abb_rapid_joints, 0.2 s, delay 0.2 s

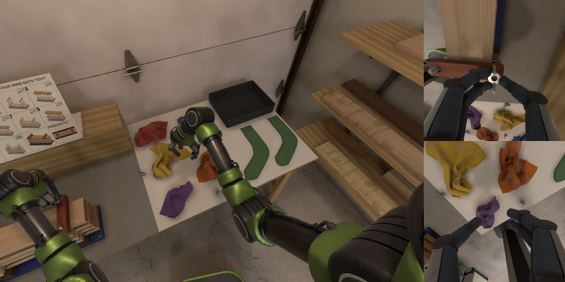R joints -18 24 87 33 -88 128, 599 6 261, 0 0 -100, -25 -97 0, 44, tips 0 -31 146, 12 30 147, -12 30 147. L joints 36 13 98 14 -74 159, 519 508 229, 0 1 -100, 97 25 0, 9, tips 0 16 144, 12 -14 146, -12 -8 146. Torso joints 779. Base. Camera 108 -13 977, 60 -11 -79, -18 -98 0
T_ROB_R: MoveAbsJ [-17.7,24.4,87.3,32.7,-87.6,128.0], vmax, fine, tool0;
T_ROB_R: g_MoveTo 43.7;
T_ROB_R: Set_thumb [0.0,-31.1,145.5];
T_ROB_R: Set_index [11.5,29.6,146.7];
T_ROB_R: Set_middle [-11.5,29.8,147.1];
T_ROB_L: MoveAbsJ [36.0,13.1,98.3,14.0,-73.6,158.8], vmax, fine, tool0;
T_ROB_L: g_MoveTo 9.4;
T_ROB_L: Set_thumb [0.0,15.7,144.3];
T_ROB_L: Set_index [11.5,-14.1,146.0];
T_ROB_L: Set_middle [-11.5,-7.6,145.6];
Set_torso [778.8];
Set_base [0.0,0.0,0.0];

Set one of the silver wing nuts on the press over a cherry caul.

T_ROB_R: MoveAbsJ [-17.7,24.4,87.2,32.7,-87.6,127.9], vmax, fine, tool0;
T_ROB_R: g_MoveTo 44.2;
T_ROB_R: Set_thumb [0.0,-31.7,145.5];
T_ROB_R: Set_index [11.5,29.7,146.6];
T_ROB_R: Set_middle [-11.5,30.7,147.0];
T_ROB_L: MoveAbsJ [35.6,13.2,97.8,13.7,-73.4,159.1], vmax, fine, tool0;
T_ROB_L: g_MoveTo 0.0;
T_ROB_L: Set_thumb [0.0,5.8,140.2];
T_ROB_L: Set_index [11.5,-3.1,142.0];
T_ROB_L: Set_middle [-11.5,-1.7,143.5];
